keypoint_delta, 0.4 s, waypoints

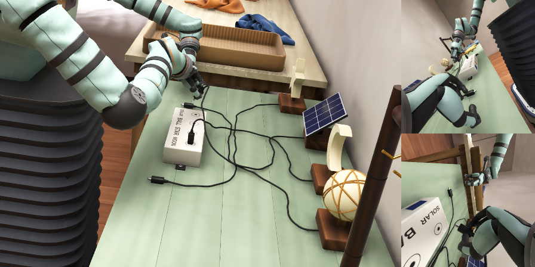R 67 503 1306, 62 79 5, 10 -14 98, 3, tips 14 27 90, 15 49 91, 5 38 53. L 6 554 1528, -17 93 -32, -30 26 92, 17, tips 13 -19 91, 14 -60 91, 5 -37 62. Camera 605, 5 43 90, 99 -12 0

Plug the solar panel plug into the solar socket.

R477525498546453510540457502t501514493i503488492m500500500 L500500500499501504501499496m500500500
